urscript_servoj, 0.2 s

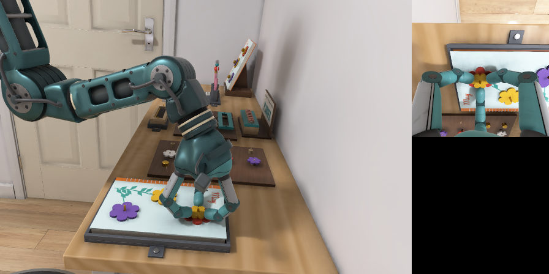R joints 22 13 99 -10 -73 -165, 475 -177 26, 0 0 -100, -80 60 0, 25, tips 0 -22 136, 18 10 136, -17 10 137. Torso joints 684. Camera 407 -625 371, 14 91 -40, 99 -12 9
servoj([0.3774, 0.2211, 1.7262, -0.1814, -1.2742, -2.8788])
rq_move(211)
set_thumb([0.000, -0.022, 0.136])
set_index([0.018, 0.010, 0.136])
set_middle([-0.017, 0.010, 0.137])
set_torso([0.684])

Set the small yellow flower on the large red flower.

rq_move(204)
set_thumb([0.000, -0.025, 0.136])
set_index([0.020, 0.011, 0.136])
set_middle([-0.019, 0.011, 0.137])
